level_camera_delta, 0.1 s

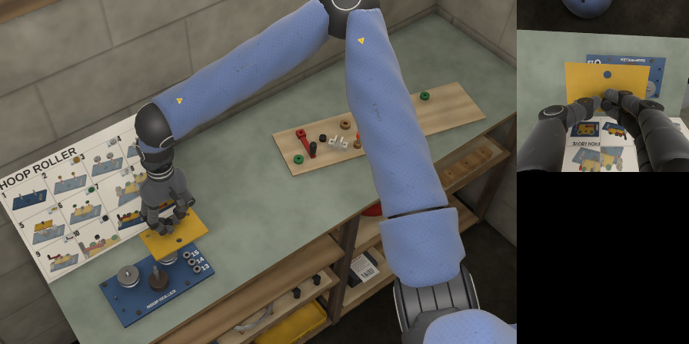R -230 1238 822, 0 100 -6, -83 -3 -55, 3, tips 0 -13 175, 15 11 177, -15 15 177. Base. Camera 1407, -1 79 62, 100 2 0

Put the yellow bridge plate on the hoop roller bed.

R460501469499499501497t500520490i500484492m500484493 B500500500
